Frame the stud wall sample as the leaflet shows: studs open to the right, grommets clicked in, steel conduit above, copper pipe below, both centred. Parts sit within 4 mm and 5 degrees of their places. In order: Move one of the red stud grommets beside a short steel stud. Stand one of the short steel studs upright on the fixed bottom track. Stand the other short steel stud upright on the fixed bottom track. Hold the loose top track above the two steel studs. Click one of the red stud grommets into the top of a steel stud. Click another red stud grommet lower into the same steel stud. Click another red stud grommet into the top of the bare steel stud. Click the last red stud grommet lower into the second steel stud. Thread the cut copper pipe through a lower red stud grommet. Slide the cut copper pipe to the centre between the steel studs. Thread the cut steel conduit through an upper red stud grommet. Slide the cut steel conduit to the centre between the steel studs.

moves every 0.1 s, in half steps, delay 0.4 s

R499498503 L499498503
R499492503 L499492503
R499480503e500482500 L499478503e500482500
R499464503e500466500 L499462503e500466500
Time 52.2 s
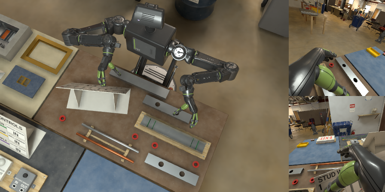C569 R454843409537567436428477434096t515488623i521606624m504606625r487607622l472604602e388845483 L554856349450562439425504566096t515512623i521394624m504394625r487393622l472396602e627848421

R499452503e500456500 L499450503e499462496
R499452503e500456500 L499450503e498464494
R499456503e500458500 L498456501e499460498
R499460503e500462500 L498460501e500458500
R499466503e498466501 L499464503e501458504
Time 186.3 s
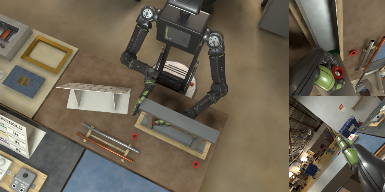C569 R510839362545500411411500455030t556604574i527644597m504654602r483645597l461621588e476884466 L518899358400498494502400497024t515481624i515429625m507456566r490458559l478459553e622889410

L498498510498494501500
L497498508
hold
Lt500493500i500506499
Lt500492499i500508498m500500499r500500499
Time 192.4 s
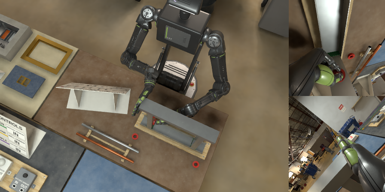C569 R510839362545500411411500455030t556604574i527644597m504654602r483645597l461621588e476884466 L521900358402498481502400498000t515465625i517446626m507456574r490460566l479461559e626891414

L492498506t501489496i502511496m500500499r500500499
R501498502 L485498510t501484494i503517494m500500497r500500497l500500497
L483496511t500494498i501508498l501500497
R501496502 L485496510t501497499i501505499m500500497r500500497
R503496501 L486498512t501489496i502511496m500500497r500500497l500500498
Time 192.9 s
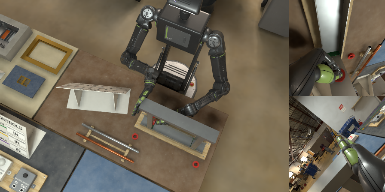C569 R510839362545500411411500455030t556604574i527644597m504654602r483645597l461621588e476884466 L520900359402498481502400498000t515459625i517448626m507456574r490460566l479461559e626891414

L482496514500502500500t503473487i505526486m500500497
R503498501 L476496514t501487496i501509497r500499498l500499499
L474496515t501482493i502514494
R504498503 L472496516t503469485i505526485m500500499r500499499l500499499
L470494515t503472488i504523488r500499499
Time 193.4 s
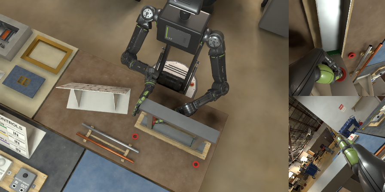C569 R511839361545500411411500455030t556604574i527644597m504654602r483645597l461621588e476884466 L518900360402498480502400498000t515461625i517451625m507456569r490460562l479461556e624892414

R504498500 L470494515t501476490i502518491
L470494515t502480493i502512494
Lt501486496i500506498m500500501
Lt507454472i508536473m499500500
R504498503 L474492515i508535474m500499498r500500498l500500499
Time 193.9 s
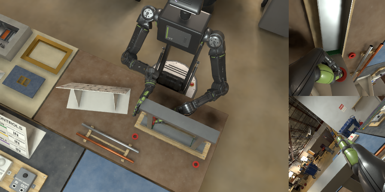C569 R511839361545500411411500455030t556604574i527644597m504654602r483645597l461621588e476884466 L518900360402499479501400498000t515461625i518454624m507456567r490458560l478459554e623892414

R502498504 L480492513t507455474i508534476m500500497l500499498e494496492
R500498504 L488492508t506458476i507532478r500499497
L495492503t506461480i506528482m500500498
R499496503 L504492498t501496499i499494502m500500501r500500501l501500501
R497496504 L512490496m500500504r500501504l501502503
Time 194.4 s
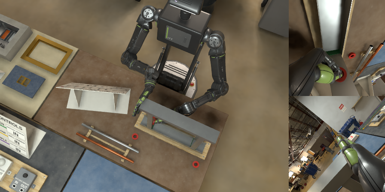C569 R511839361545500411411500455030t556604574i527644597m504654602r483645597l461621588e476884466 L518900360402499480501400498000t514461625i518455624m506456567r490458559l478459554e623892414

L522488500t501495499i499496501m500501506r500502506l501502505
L531488509t508454472i509537473m500500502r500500502l500501501
L534484523m500500498r500499498l500499498
L530486532t507457473r500500497l500499498
R498498505 L516490523t509463478i508537476m500500497r499500497l501499498
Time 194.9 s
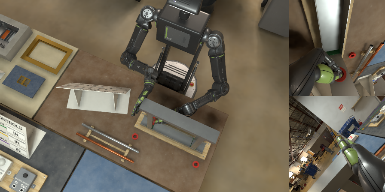C569 R510839362545500411411500455030t556604574i527644597m504654602r483645597l461621588e476884466 L519900360402499481501400498000t514460625i518453624m506456567r490458560l479460554e625891413

Lt506511505i497486506m500500497r499499498l500499498
L498498501t507507505i498488506m500501501r500500501l500500501
Lt507508505i498489505m500502503r500501503l500501502
Lt507508504i498490504m500501505r500501505l501502504
Lm500501505r500501505l501501504
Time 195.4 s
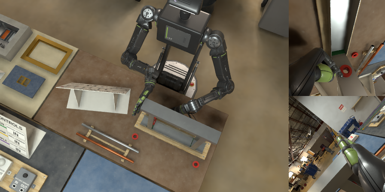C569 R510839362545500411411500455030t556604574i527644597m504654602r483645597l461621588e476884466 L526897364402498481502400498000t508445618i520465619m506454566r490458558l479459553e633891416

R502496504 Li499490503m500501505
R502496504 L501498502m500500504r500500503l500500502
Lt507494499i501502499m500500497r500500497l500500498
Lt506502501i500495502m500500497r500500497l501500497
Lm500500497
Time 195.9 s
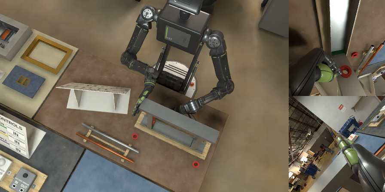C569 R510839362545500411411500455030t556604574i527644597m504654602r483645597l461621588e476884466 L526897364402498481502400498000t507451622i518459622m506456570r490459564l479461557e633891416

Li500494503m500500497r500500497l500499498
R497498504 L510494506497500499500t505506502i501492503m500500498r500500498
R492498506 L529490508495502498500t504519504i500479506m500501501r500500501l500500501
R483498511 L551486503489508497500t502534504i499464505m500500502l501502503
R474498515 L567482495479514495500t502532503i499462503m500500505
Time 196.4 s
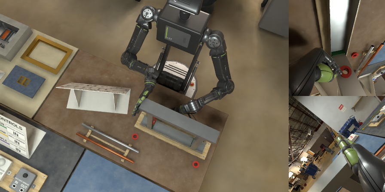C569 R511839362545500411411500455030t556604574i527644597m504654602r483645597l461621588e477884466 L526897364402498481502400498000t508450621i519459621m506456570r490460562l479461555e633891416

R465496520e468496521 L575482489474518493500t502525500i498475499m500500505r500500502l500501503
R459494525500498500500 L576480486471518492500r500500502
R456492536502494504500 L576480486470518493500t502506499i498496499r500500502
R458486550504490507500 L576480486470520493500t502502500r500500502l500499501
R463474564504484512500e425470552 L576480486470520490500r500500502
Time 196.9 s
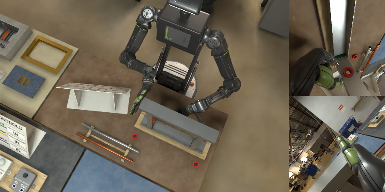C569 R507839364545500411411500455030t556604574i527644597m504654602r483645597l461621588e474884468 L539895363401500488499400510027t511481625i519423627m506456572r490460563l479462557e642887417

R469466576505478515500e413452562 L576480486470518490500i499500500
R471460584508474516500e412440574 L576480486471518492500
R474458590509470518500e415428584 L577478488470518493500
R474460590507470519500e424420593 L577480488470518493500t501500499i499500500
R472464586506470520500 L576480486471520492500
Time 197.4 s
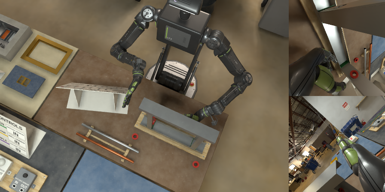C569 R496835377553506416416495446030t556604574i527644597m504654602r483645597l461621588e459881479 L561890359400507505496407538039t514490625i517417625m506456574r490460566l478461559e658877421

R467472580501470520500 L577478483471520492500
R459484570497472520500 L576480486470518493500
R454498555493476517500 L571480489471518492500
R451510541488478515500 L566482489474516493500
R449518533484482513500e502498562 L562484489477514494500
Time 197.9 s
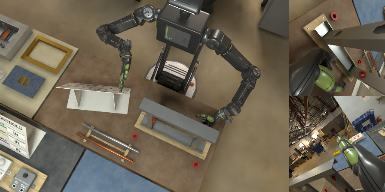C569 R489825403573524435437485424030t556604574i527644597m504654602r483645597l461621588e436858509 L585885354404518520499424564038t515490624i515416625m506456575r490460566l478461559e669868427

R448528535483486515500e510530551 L555484490478514496500
R451538541483486520500e516550541 L549484491479514495500
R460544550484490522500e520546548 L536488495487510496500
R471548557485496523500 L524490499492506497500
R481550559489498526500 L512494501495502498500
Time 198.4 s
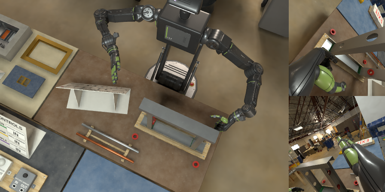C569 R476829415579529446455468417030t556604574i527644597m504654602r483645597l461621588e435855529 L604881350409530528506441581039t515490624i515416625m506456575r490460566l478461559e672865429

R488550560490500525500e530536559 L504498503
R490552559490502525500e542562552
R488558565490504528500e559578549
R488566573490504532500
R487570576490504532500
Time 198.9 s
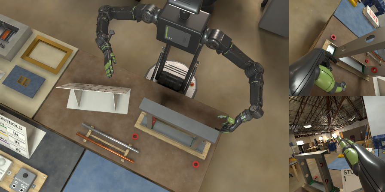C569 R468841428575538446467450420030t556604574i527644597m504654602r483645597l461621588e439862542 L610880349411534530509448585039t515490624i515416625m506456575r490460566l478461559e672864429

R485570577490506532500
R488570578489506535500
R489570575490504534500
R491562565492502529500 L500498500
R492552554492502524500
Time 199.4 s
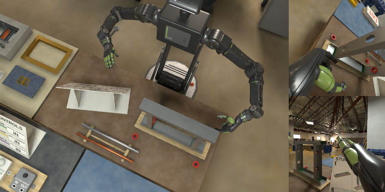C569 R464861448557552436481433428030t556604574i527644597m504654602r483645597l461621588e462886559 L610880350411534530509448585039t515490624i515416625m506456575r490460566l478461559e672864429

R492538538495502516500
R496524522498500510500
R498510510
R499502503
R498500501
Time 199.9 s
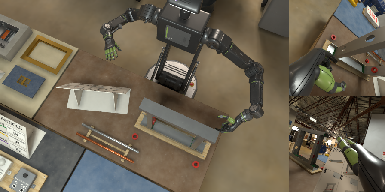C569 R461875463541558429495424435030t556604574i527644597m504654602r483645597l461621588e482896564 L610880350411534530509448585039t515490624i515416625m506456575r490460566l478461559e672864429

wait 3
R497500499
R496502497 L497500499
hold
hold
L498498501
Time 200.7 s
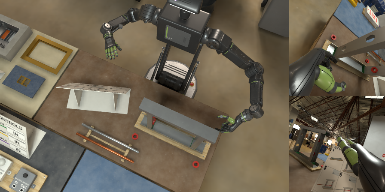C569 R460877465540559429498424435030t556604574i527644597m504654602r483645597l461621588e485897565 L610880350411534530509448585039t515490624i515416625m506456575r490460566l478461559e672864429

hold
B500501499
B500507496
B501517490
B502528483
R508496494 B503538477
B503546472
